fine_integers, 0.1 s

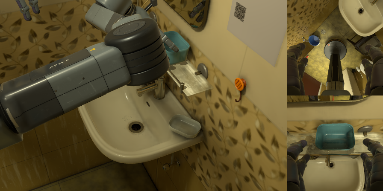R 794 -384 1215, 48 -44 -76, -69 -72 -2, 146, tips 22 -83 176, 22 83 176, -22 83 176, -22 -83 176. L 534 17 1397, 0 0 -100, 0 -100 0, 151, tips 22 88 176, 22 -88 176, -22 -88 176, -22 88 176. Camera -205 -673 1905, 70 24 -68, 34 -94 2
79447,-38364,121526,25413,-10300,9430,14626,2228,-8271,17617,2211,8274,17627,-2211,8289,17614,-2211,-8289,17611,53428,1732,139709,-31414,-13,20,15130,2211,8760,17589,2211,-8761,17589,-2211,-8763,17588,-2211,8767,17586

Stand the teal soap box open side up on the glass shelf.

77110,-36102,123398,25404,-10309,9374,14614,2226,-8263,17621,2211,8266,17634,-2211,8283,17621,-2211,-8208,17625,53440,1705,139705,-31413,-12,6,15130,2211,8760,17589,2211,-8761,17589,-2211,-8763,17588,-2211,8767,17586
